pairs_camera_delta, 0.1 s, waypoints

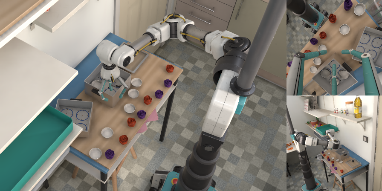R -143 -3 1848, 1 62 79, -96 -21 18, 59, tips 0 -36 199, 31 18 200, -31 18 200. Base. Camera 1640, 8 -60 -79

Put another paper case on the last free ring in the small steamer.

position x=-16 y=+91 z=-5 rotation rx=-1.6 ry=+8.2 rz=+11.3 grip=+1 thumb thumb_x=+0 thumb_y=+0 thumb_z=+0 index index_x=+0 index_y=+0 index_z=+0 middle middle_x=+0 middle_y=-1 middle_z=+0 | base forward=+0 left=+0 turn_left=+0.0
